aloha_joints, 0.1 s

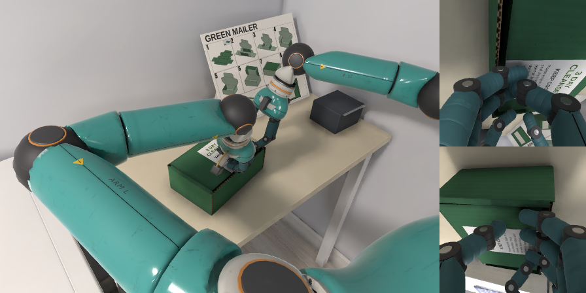R joints 110 34 -70 64 -76 72 17, 599 62 96, -3 44 -90, -83 -52 -22, 14, tips 0 -16 145, 12 15 147, -12 15 147. L joints 104 67 -75 120 -112 71 121, 531 120 85, 41 -15 -90, 72 66 22, 0, tips 0 -1 141, 12 7 141, -12 3 143. Torso joints 387. Base. Camera -22 301 617, 75 -19 -64, -24 -97 2
[1.816, 1.173, -1.307, 2.102, -1.953, 1.240, 2.120, 0.00, 0.000, -0.001, 0.141, 0.012, 0.007, 0.141, -0.012, 0.003, 0.143, 1.914, 0.591, -1.216, 1.123, -1.332, 1.262, 0.294, 0.11, 0.000, -0.016, 0.145, 0.012, 0.015, 0.147, -0.012, 0.015, 0.147, 0.387, 0.000, 0.000, 0.000]

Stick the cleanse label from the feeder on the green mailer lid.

[1.822, 1.113, -1.309, 2.038, -1.957, 1.242, 2.111, 0.00, 0.000, -0.021, 0.126, 0.012, 0.021, 0.132, -0.012, 0.021, 0.132, 1.907, 0.587, -1.220, 1.118, -1.335, 1.257, 0.289, 0.15, 0.000, -0.015, 0.145, 0.012, 0.025, 0.150, -0.012, 0.015, 0.147, 0.387, 0.000, 0.000, -0.001]
